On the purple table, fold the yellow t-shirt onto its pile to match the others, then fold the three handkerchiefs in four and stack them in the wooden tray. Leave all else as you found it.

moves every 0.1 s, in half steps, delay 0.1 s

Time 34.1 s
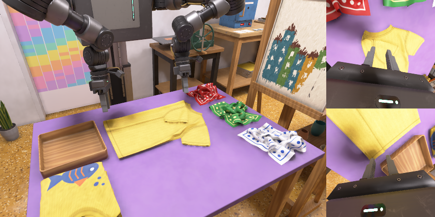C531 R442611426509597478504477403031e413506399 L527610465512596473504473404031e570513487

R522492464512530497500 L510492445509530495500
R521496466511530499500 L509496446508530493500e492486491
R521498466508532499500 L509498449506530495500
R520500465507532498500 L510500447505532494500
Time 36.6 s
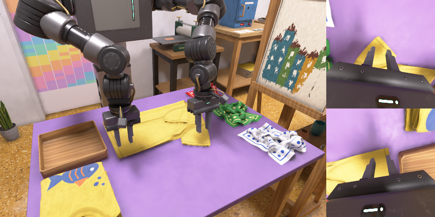C531 R466619385500600500411500454031e415518400 L538619403507598484411499454031e544518465

L500500500
hold
R500506500 L500506500
R500512500 L501510498
R500520500 L501518496
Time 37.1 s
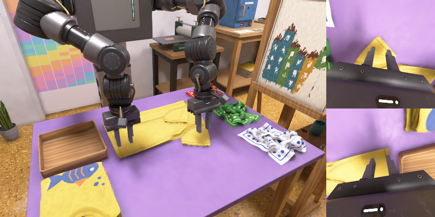C531 R466620385500600500411500454031e415519400 L538619403507598484411499454031e544518465

R500526497 L502526494
R500534497 L502534494501500498500e487538497
R500536497 L502538494
R498534499 L502536494
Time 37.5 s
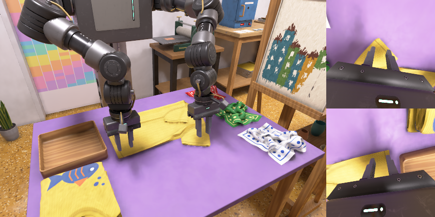C531 R466625385500600500411500454031e417522400 L538624402508599485411500454031e542523464

R498530499500502500500 L502530494498502499500
R500522497 L501522496
R500516500 L501516498
hold
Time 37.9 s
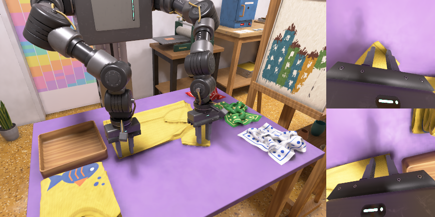C531 R466631384500600500411500455031e418527401 L539631401508598485411500455031e539529464

L500502500
R500500500
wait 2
R500502500 L500502500
R500504500 L501504498
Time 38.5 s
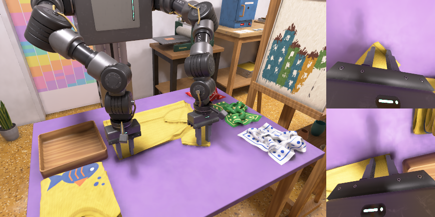C531 R466632384500600500411500455031e418528402 L539632401508598484411500455031e539530464

R499506502 L500506500
R499506502 L500504500
R500506500 L500504500
R500506500 L500504500
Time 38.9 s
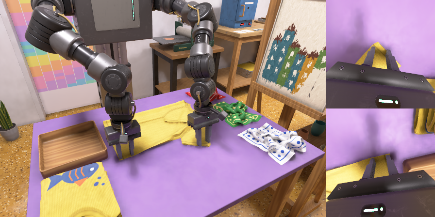C531 R466633384500600500411500455031e418529402 L539633400508598484411500455031e538531464

L500506500
R500506500502500501494 L501508498500500500494
R502506501
R503506502500500500490 L498506499500500500490
